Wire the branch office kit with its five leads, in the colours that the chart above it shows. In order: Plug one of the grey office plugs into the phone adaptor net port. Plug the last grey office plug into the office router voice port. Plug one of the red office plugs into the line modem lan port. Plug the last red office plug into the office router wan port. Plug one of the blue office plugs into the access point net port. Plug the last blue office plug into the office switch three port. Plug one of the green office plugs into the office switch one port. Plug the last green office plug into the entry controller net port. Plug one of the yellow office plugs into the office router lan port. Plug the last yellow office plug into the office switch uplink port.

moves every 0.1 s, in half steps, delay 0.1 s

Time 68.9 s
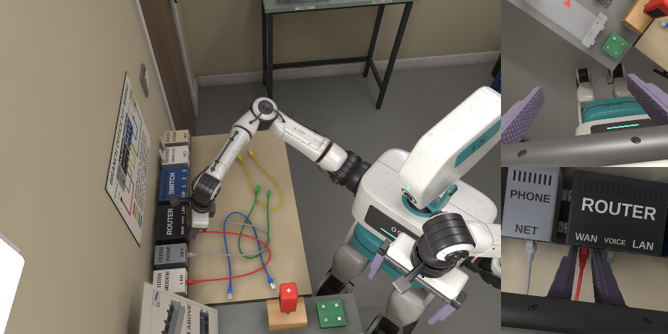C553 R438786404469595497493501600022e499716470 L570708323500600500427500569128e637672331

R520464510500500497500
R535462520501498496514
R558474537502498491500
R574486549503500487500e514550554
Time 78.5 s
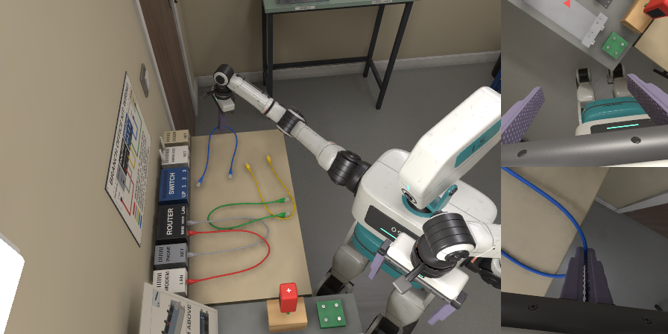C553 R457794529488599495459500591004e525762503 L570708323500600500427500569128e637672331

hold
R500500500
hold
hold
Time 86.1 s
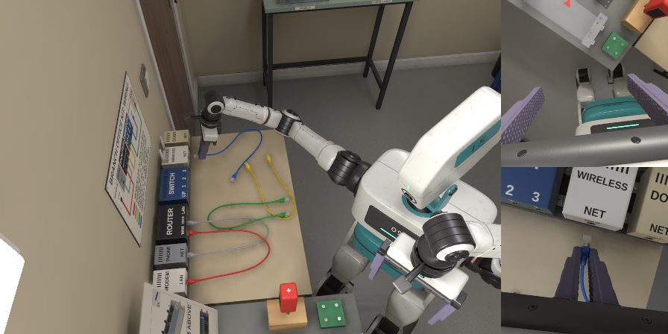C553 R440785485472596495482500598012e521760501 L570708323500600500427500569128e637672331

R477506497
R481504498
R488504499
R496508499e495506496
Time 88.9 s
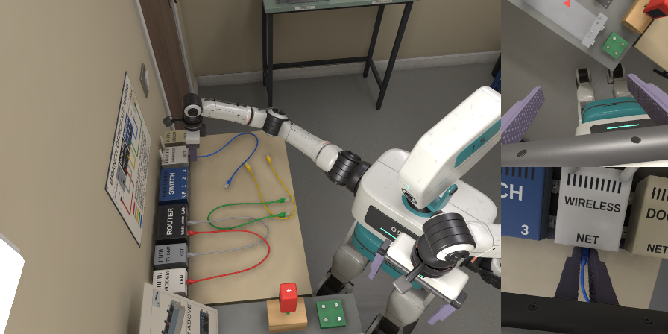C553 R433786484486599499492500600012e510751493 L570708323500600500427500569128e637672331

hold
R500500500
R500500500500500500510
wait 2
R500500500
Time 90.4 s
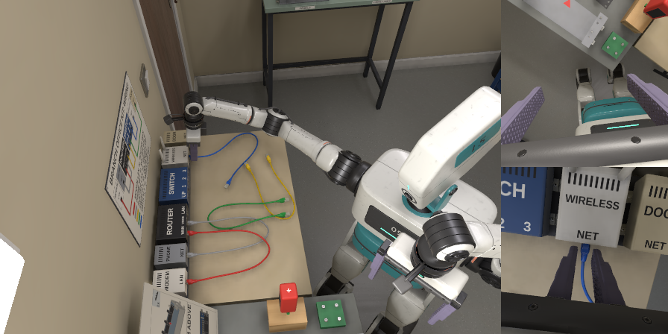C553 R434784484486599499492500600022e510751493 L570708323500600500427500569128e637672331

R500480500e498482499 L500478500e499480504
R500466500e498466499 L500464500e499466502
R503454500e497456498 L500454500e497460500
R501446498e497454498 L500450500e494460501
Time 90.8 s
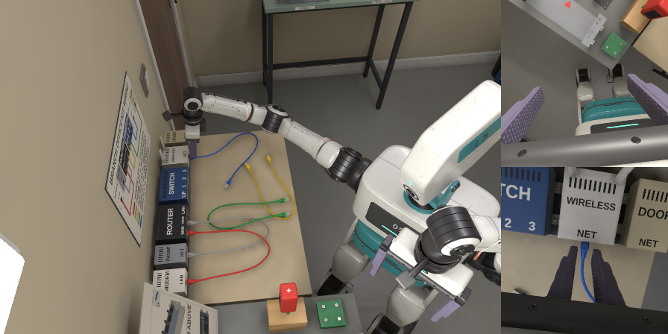C553 R434777484486599499492500600022e509744493 L570701323500600500427500569128e637666332

R500454500e497458498 L500454500e497462500
R500462500e498460499 L500460500e500460500
R500464500e500460500 L500464500e501460498
R500462500e500460500 L500464500e503460500
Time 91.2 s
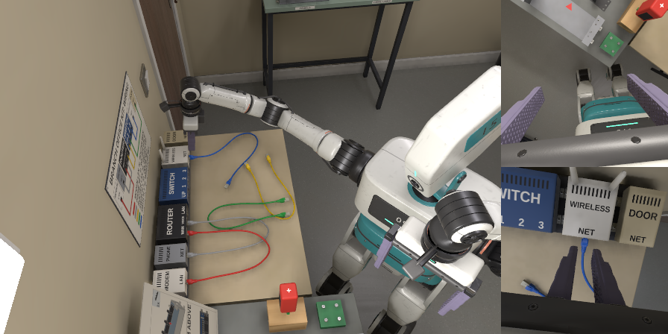C553 R434767484486599499492500600022e509735493 L570691323500600500427500569128e636657332

R500460500e500460500 L500462500e501460498
R500460500e500458500 L500460500e500460500
R500460500e498460499 L500460500e500460500
R500464500e500462500 L500464500e503460500
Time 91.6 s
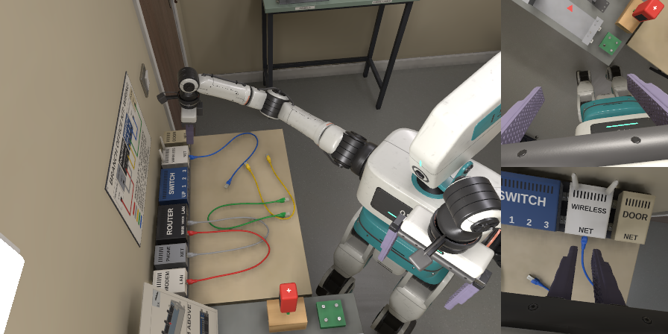C553 R434758484486599499492500600022e509726493 L570682323500600500427500569128e636648332

R500474500e503466502 L500474500e507460498
Re503480502 L500488500e506476499
hold
hold
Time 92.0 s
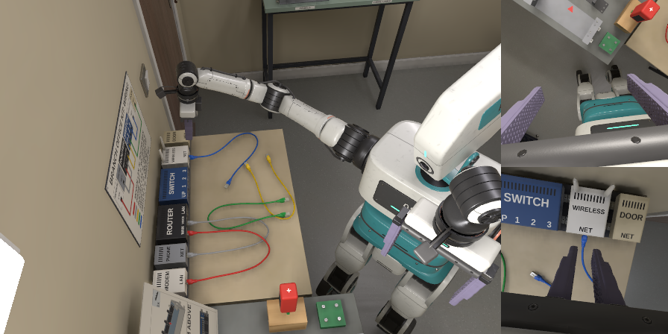C553 R434755484486599499492500600022e510722493 L570679323500600500427500569128e638643331

hold
hold
R516508489500488500522
R533522477500472500500
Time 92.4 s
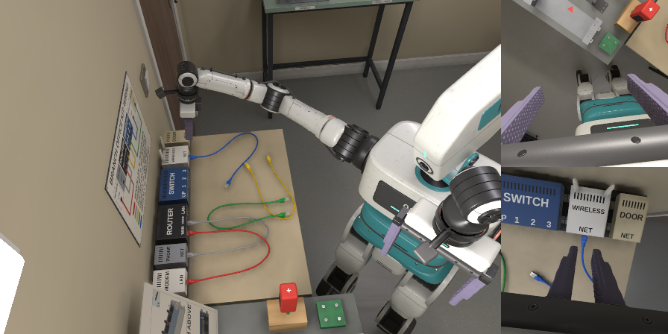C553 R435755483486599498488500599022e511723494 L570679323500600500427500569128e637643331

R552536465500452500500
R568548451498438499500
R577554446498430499500
R579554442498428499500
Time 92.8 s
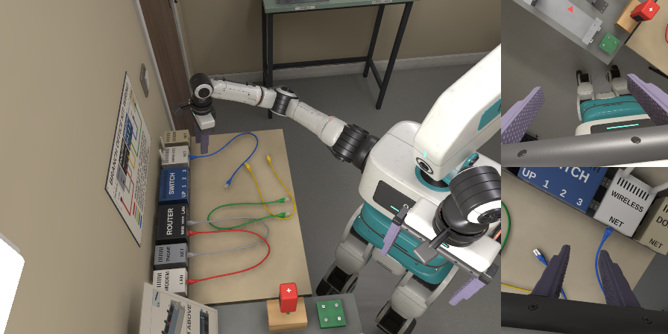C553 R449765474488599493448500585044e520734499 L570679323500600500427500569128e637643331

R579554442498428499500e548536519
R574552446498432499500e545528517
R559542459498446499500
R540528470498462499500
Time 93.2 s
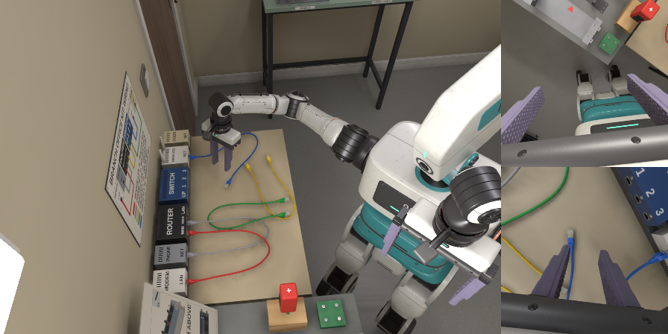C553 R464776462492599488414500550044e530741502 L570679323500600500427500569128e637643331

R519514485498482499500
R506504495
hold
R500498500500500500500
R499502502500500500486
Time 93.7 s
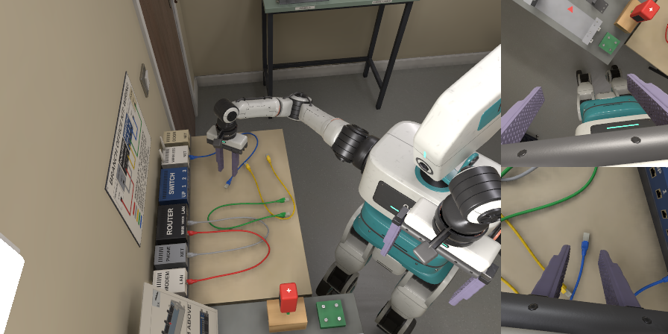C553 R467778460494599487410500543044e531742503 L570679323500600500427500569128e637643331

R499512502500498500500
R499526502
R500544500500498500500
R500556500500498500500
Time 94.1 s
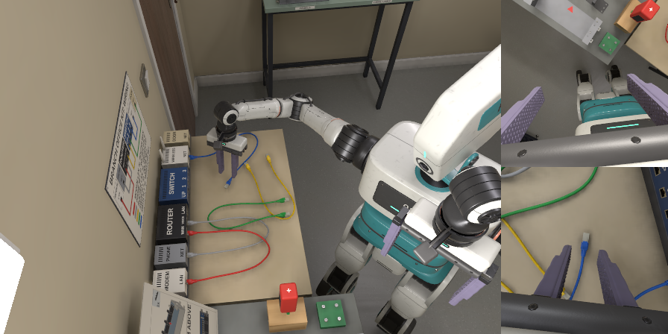C553 R467784460494599487409500542030e533743503 L570679323500600500427500569128e637643331

R499554502500498500500
R500546500500498500500
R500532500
R500516500500500500470
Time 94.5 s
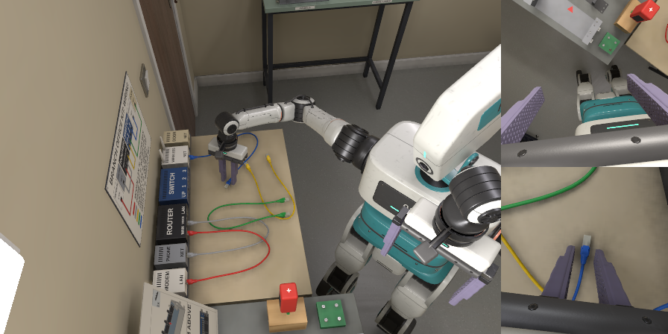C553 R467794461495599487409501541030e535745503 L570679323500600500427500569128e637643331

R500506500e505496504
hold
hold
hold
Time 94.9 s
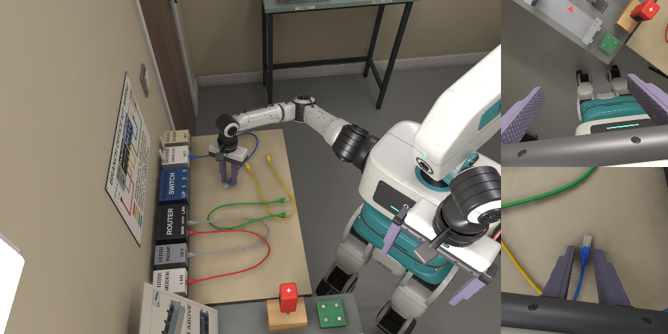C553 R467795461495599487409500541030e535745503 L570679323500600500427500569128e637643331

hold
hold
hold
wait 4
R492494501500504500500
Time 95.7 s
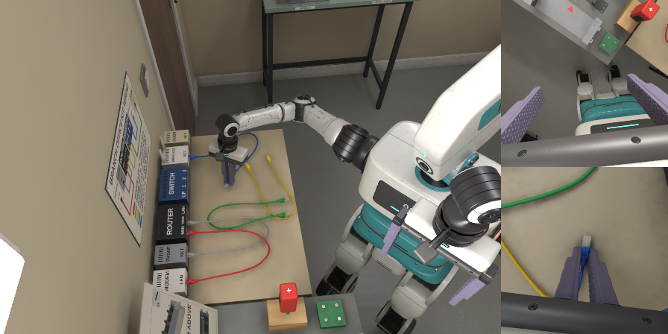C553 R467795461495599487409500541012e535745503 L570679323500600500427500569128e637643331

R479488504499514502500
R463484512498538503500
R447482520495560504500
R439482521492572507500
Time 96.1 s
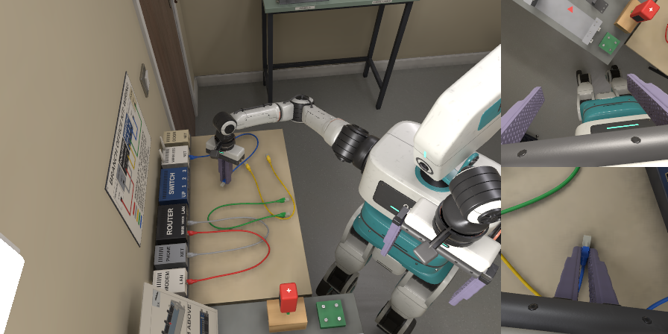C553 R461792462491599487419500559012e532745502 L570679323500600500427500569128e637643331

R438482518493576510500
R441478511497572510500e480494493
R446474501497562510500e475486493
R457478497498548509500
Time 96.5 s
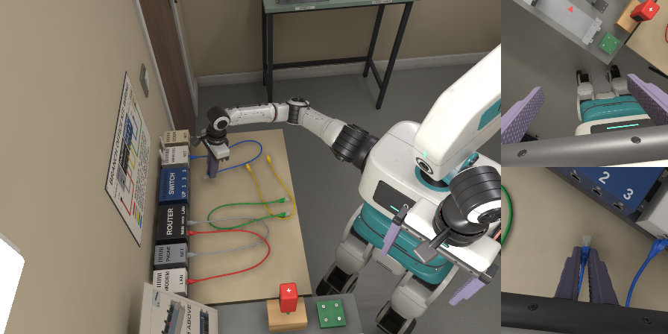C553 R448787466478597491462500592012e527744500 L570679323500600500427500569128e637643331

R471484498498532506500
R486492499498516503500
hold
hold
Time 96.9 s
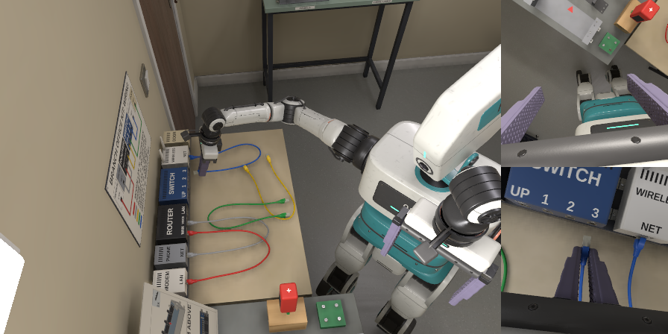C553 R442784465473596495481500598012e525743499 L570679323500600500427500569128e637643331

hold
hold
R488504499502500501500
R477508497500500503500
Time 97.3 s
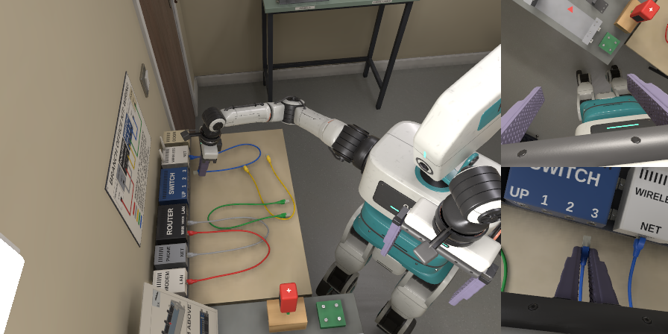C553 R442785465473596495481500598012e525743499 L570679323500600500427500569128e637643331

R477506497
R483504499
R490506500
R494508498
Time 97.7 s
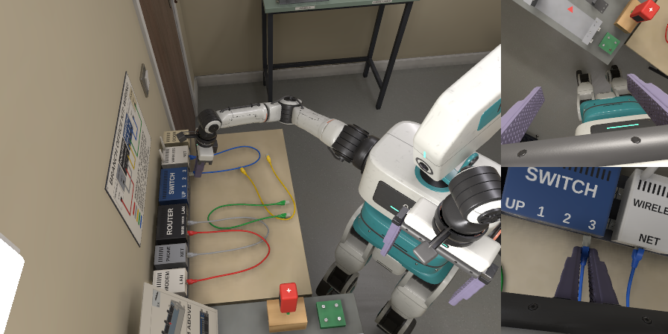C553 R437786465472596495481500598012e523741498 L570679323500600500427500569128e637643331

R496508499
R496510502
R497506508500502500500
R496502512500504497500
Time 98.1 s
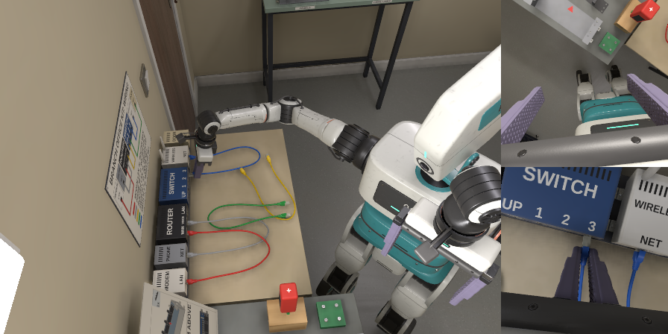C553 R437787465471596495481500598012e523742498 L570679323500600500427500569128e637643331

R496498509503508490500 L497500500
R495494504505514484500
R490494497505516484500
R486496495503514487500
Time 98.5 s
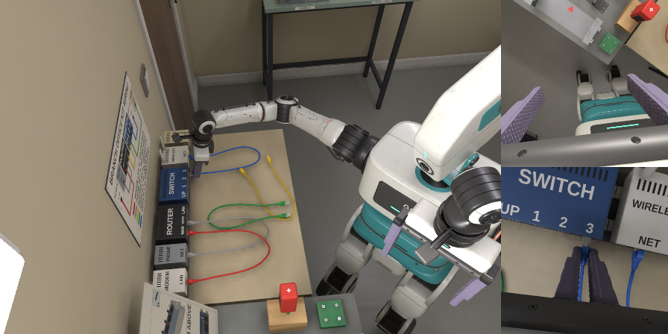C553 R437786465480598497487500599012e516735496 L570679323500600500427500569128e637643331

R488498496502508494500
hold
hold
hold
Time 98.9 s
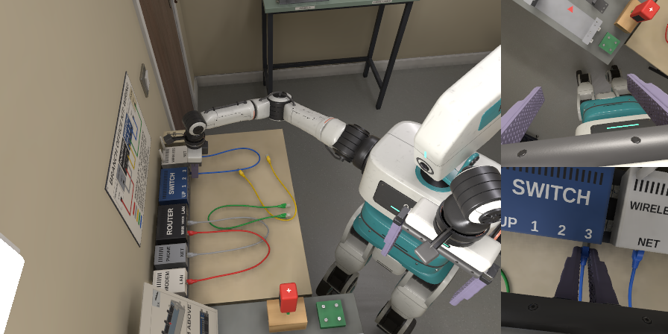C553 R436786464486599499492500600012e513732494 L570679323500600500427500569128e637643331

R484500498500500500500
R474500498
R470502497498500509500
R471504498498500519500
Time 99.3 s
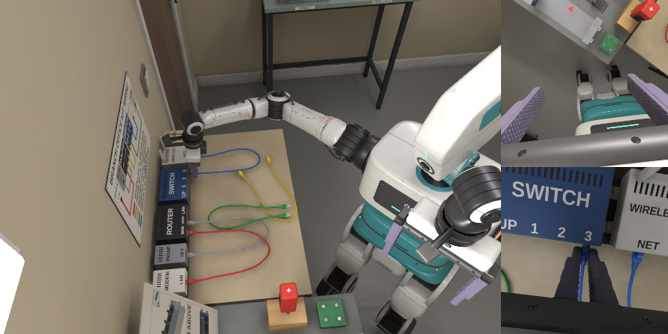C553 R434786464487599499492500600012e512730493 L570679323500600500427500569128e637643331

R474502498498500509500
R477498497500500497500
R486500499501500498500
R493500500
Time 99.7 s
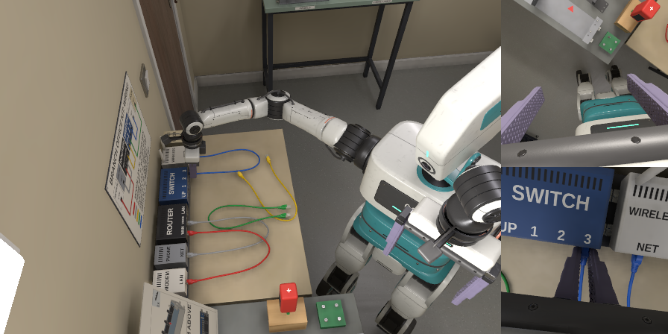C553 R434786464488599499492500600012e511729493 L570679323500600500427500569128e637643331

R498500499
R503500500
hold
hold
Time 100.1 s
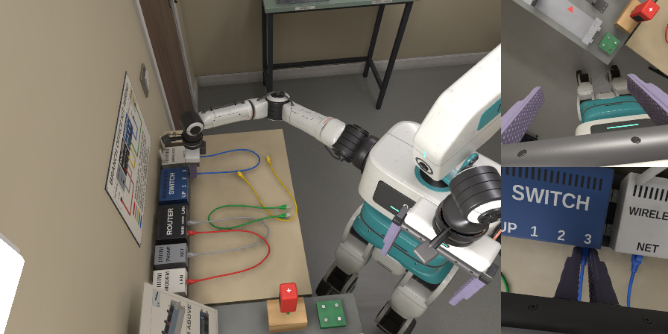C553 R434786464486599499492499600012e512732494 L569679323500600500427500569128e637643331

hold
R501498498
R500498500500500500510
hold
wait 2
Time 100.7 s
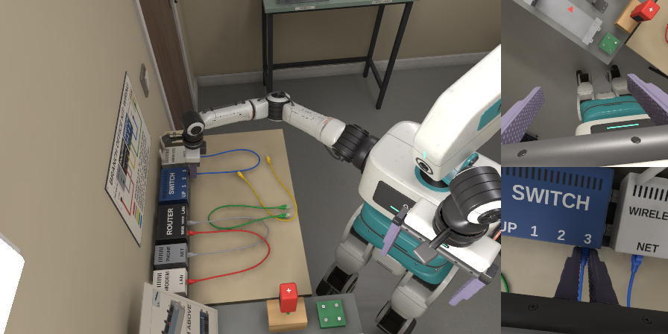C553 R434786464486599499492499600022e512732494 L570679323500600500427500569128e637643331

R500498500
R503486500
R510472497501500498518
R529466489501500496500
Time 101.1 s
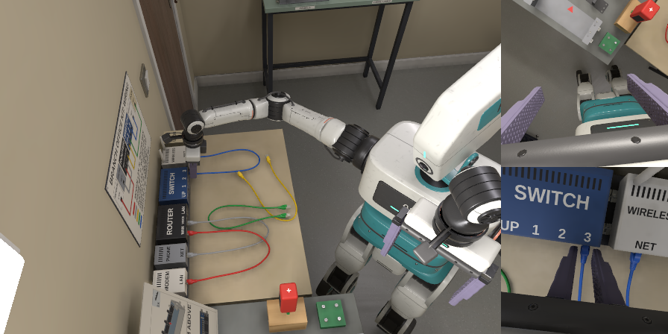C553 R435783464486599500492499600040e512731494 L570679323500600500427500569128e637643331

R554468479500500493500
R580480468500502490500e521520511
R599494460500502487500e526520515
R608500457501502486500e527510518
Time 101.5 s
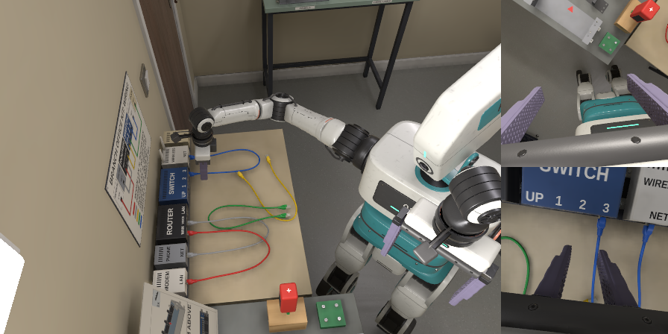C553 R452778457492600500492500600040e517735496 L570679323500600500427500569128e637643331

R608500457502502484500e523508515
R610500456501500483500e519498515
R610502456501500483500e517496513
R610502456501502483500e512504507
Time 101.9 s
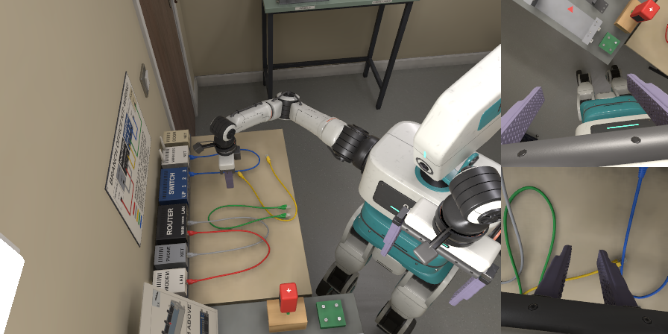C553 R475778448502600501493499600040e521736499 L570679323500600500427500569128e637643331

R608500454498502483500e507508500
R610500456499502482500e504506501
R610502456501502483500
R601508457499502484500
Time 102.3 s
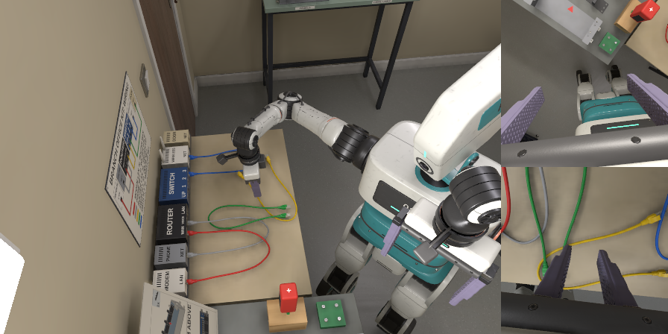C553 R499778438513599502495499600040e523737499 L570679323500600500427500569128e637643331

R589514463498500486500
R566516473499500489500
R541514483499500492500
R519510492
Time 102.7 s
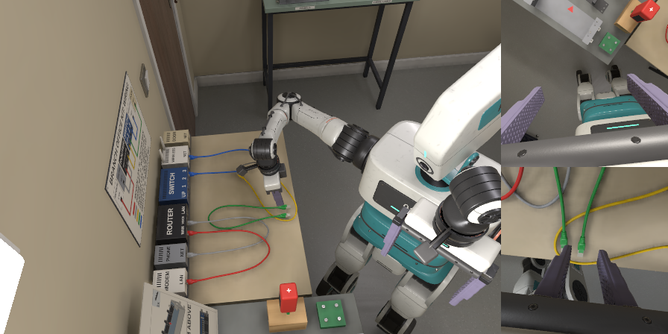C553 R514781432520598502495499600040e522737499 L570679323500600500427500569128e637643331

hold
hold
hold
R500500500500500500480
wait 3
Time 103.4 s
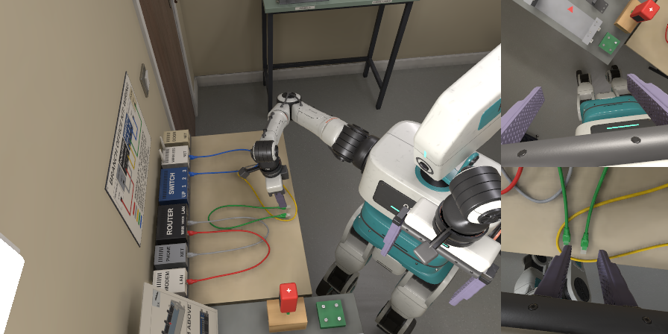C553 R514781432521598501495500600040e522738499 L570679323500600500427500569128e637643331

hold
hold
R500508500
R503524500
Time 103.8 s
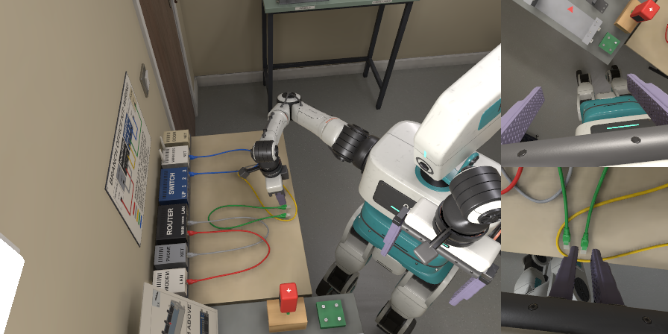C553 R514781432521598501495500600020e523738499 L570679323500600500427500569128e637643331

R503540500e511500506
R506554499e514498508
R504552501
R502534501
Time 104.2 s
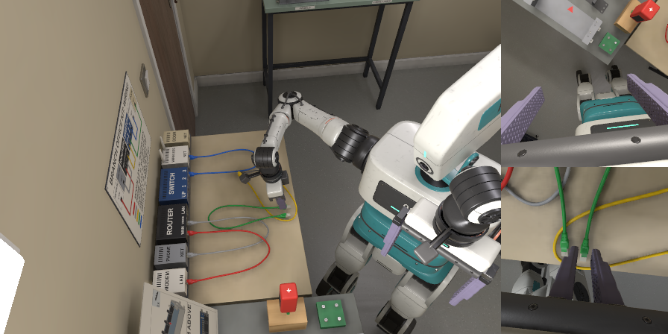C553 R515791432521598502494499600020e525738501 L570679323500600500427500569128e637643331

R500516500500500500480
hold
hold
hold
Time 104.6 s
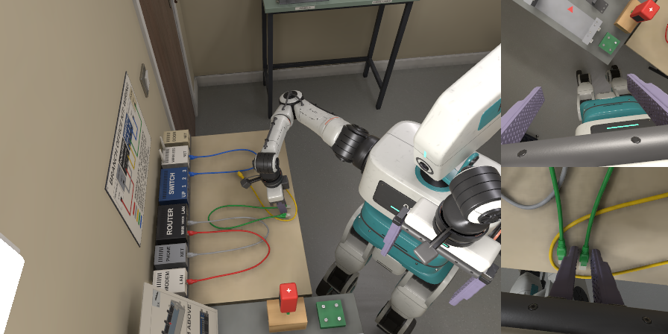C553 R515795432521598502494499600018e526738501 L570679323500600500427500569128e637643331

hold
R500500500
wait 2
R499490502500496500500
R497480510500492500500
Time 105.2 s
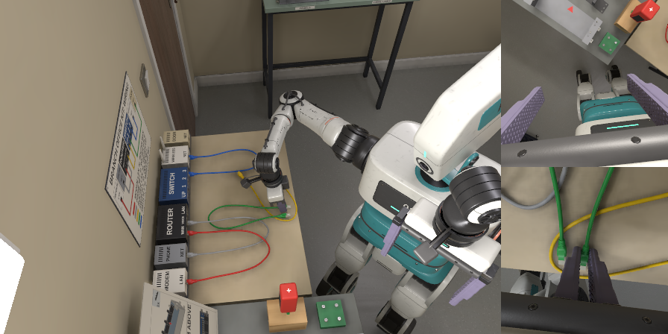C553 R515794432521598502493500600012e526738501 L570679323500600500427500569128e637643331

R489474534499474502500
R481472558499454502500
R472476579499440504500
R465480592499430504500e551502522
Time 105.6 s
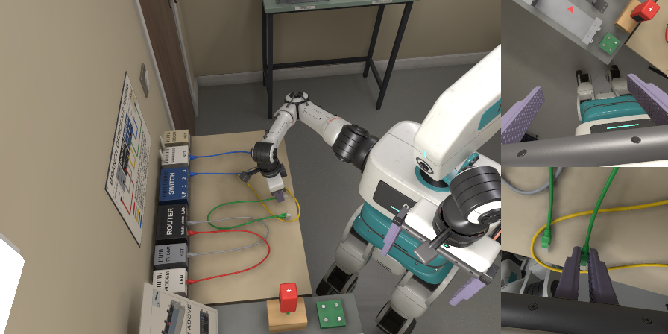C553 R511788444518598506463501593012e533742504 L570679323500600500427500569128e637643331

R454482593499426504500e548480526
R445482589498428506500e540476520
R436482584498430506500e531482516
R432482579498430506500e520484510
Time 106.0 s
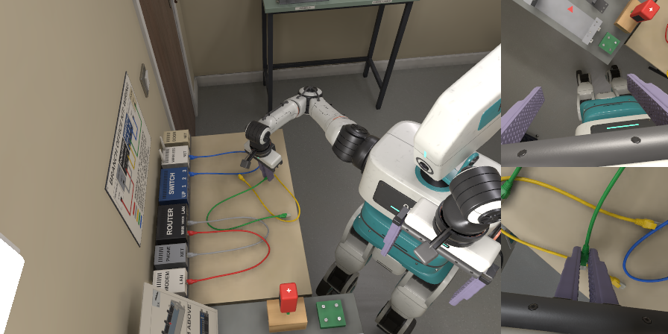C553 R500784463510599511420501560012e543738508 L570679323500600500427500569128e637643331

R423482567498426503500
R416482554498422503500e484498495
R410482539500418503500e467500490
R405484523502416504500e454498485
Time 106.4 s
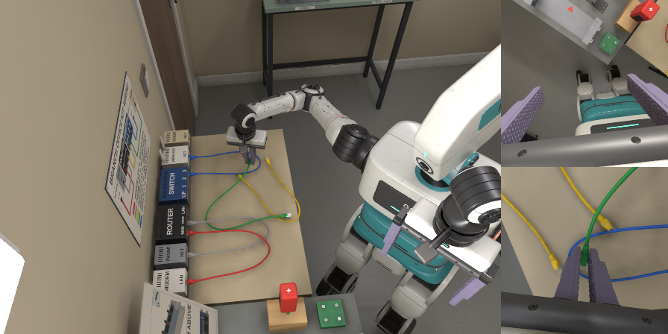C553 R482780475502599511400501506012e540737508 L570679323500600500427500569128e637643331

R403488499503414502500e443490482
R405494475503414502500e440482479
R412500453504416505500e439484474
R420506436505420506500e444482475
